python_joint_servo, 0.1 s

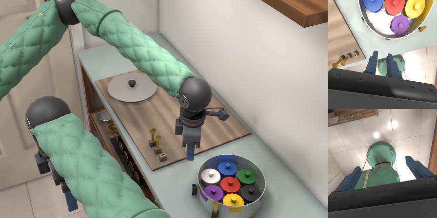R joints 130 45 -87 144 -48 86 -82, 348 -101 261, 0 0 -100, 0 -100 0, 110. L joints 120 21 -109 101 116 -78 41, 713 -55 164, 0 0 -100, -53 -85 0, 23. Torso joints 467. Base. Camera 283 -725 975, 35 69 -63, 89 -45 1
right.servo_j([2.276, 0.783, -1.512, 2.506, -0.832, 1.500, -1.430])
right.gripper.move(0.110)
left.servo_j([2.093, 0.373, -1.906, 1.769, 2.023, -1.362, 0.713])
left.gripper.move(0.023)
torso.move(0.467)
base.move(0.000, 0.000, 0.000)

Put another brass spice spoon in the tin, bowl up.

right.servo_j([2.277, 0.783, -1.511, 2.505, -0.831, 1.502, -1.431])
left.servo_j([2.126, 0.454, -1.944, 1.828, 2.026, -1.353, 0.834])
base.move(0.000, 0.000, 0.001)
